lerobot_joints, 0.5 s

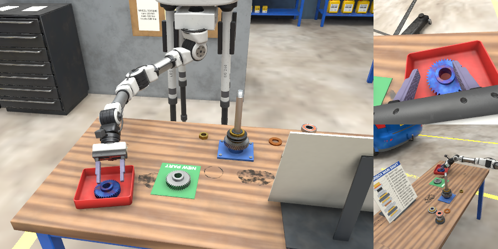R joints 45 78 -78 54 -96 39 -15, 1052 -156 57, 78 23 -58, 29 -96 1, 66. Torso joints 528. Base. Camera 1751 242 726, -84 -16 -52, -18 98 -2
{"j1.pos": 44.6, "j2.pos": 77.9, "j3.pos": -77.8, "j4.pos": 54.1, "j5.pos": -95.5, "j6.pos": 38.8, "j7.pos": -14.9, "grip.pos": 60, "t1.pos": 528.4, "forward.pos": 0.0, "left.pos": 0.0, "turn_left.pos": 0.0}

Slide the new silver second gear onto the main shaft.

{"j1.pos": 49.9, "j2.pos": 79.2, "j3.pos": -84.5, "j4.pos": 80.1, "j5.pos": -111.8, "j6.pos": 39.5, "j7.pos": 11.8, "grip.pos": 60, "t1.pos": 528.4, "forward.pos": -0.1, "left.pos": 0.1, "turn_left.pos": 0.0}
